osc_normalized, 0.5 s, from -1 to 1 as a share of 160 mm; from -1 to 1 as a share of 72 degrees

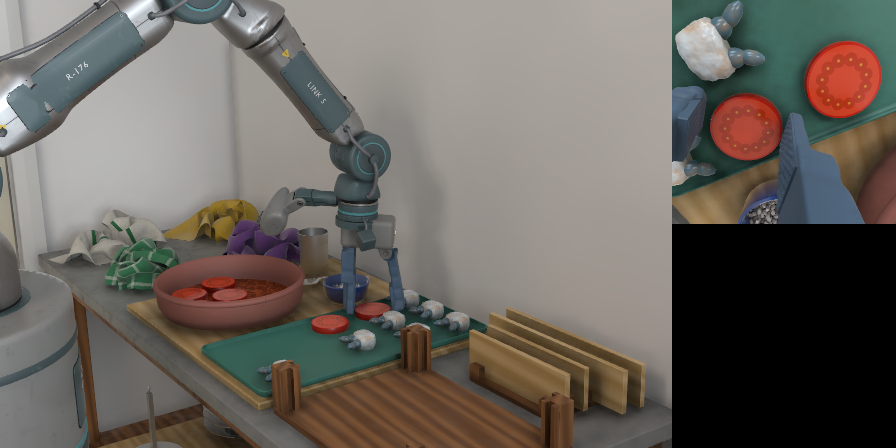R 620 91 37, -6 3 -100, -88 47 6, 61. Base. Camera 49 -1374 622, 33 90 -28, 93 -36 -4

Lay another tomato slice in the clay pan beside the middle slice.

[-0.001, 0.012, -0.028, 0.000, 0.000, 0.000, -0.35, 0.000, 0.000, 0.000]
